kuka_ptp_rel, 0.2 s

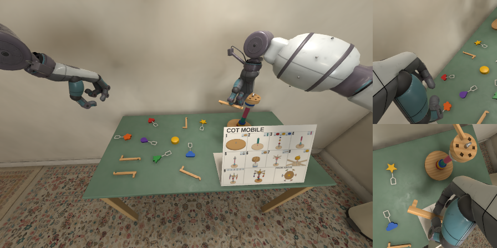R joints 114 52 -76 97 93 -105 101, 703 -237 304, -42 50 -76, 38 -66 -65, 0, tips 24 44 133, 28 70 136, 9 56 78. L joints 126 77 -85 120 83 -64 23, 662 331 366, 1 0 -100, -92 39 -1, 8, tips 24 -38 133, 26 -79 136, 9 -54 93. Torso joints 410. Base. Head -2 43. Camera 227 -3 647, 73 -3 -69, -4 -100 0

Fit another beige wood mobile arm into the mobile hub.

R: PTP_REL {A1 -0.29, A2 3.55, A3 1.74, A4 -4.61, A5 5.65, A6 0.96, A7 2.18}
R: SET_thumb({thumb_x -0.3, thumb_y -3.5, thumb_z 2.4})
R: SET_index({index_x -1.0, index_y 3.5, index_z 2.4})
L: PTP_REL {A1 0.17, A2 0.07, A3 0.14, A4 0.06, A5 0.13, A6 -0.14, A7 -0.03}
L: GRIP(7.9)
SET_torso({t1 -1.4})
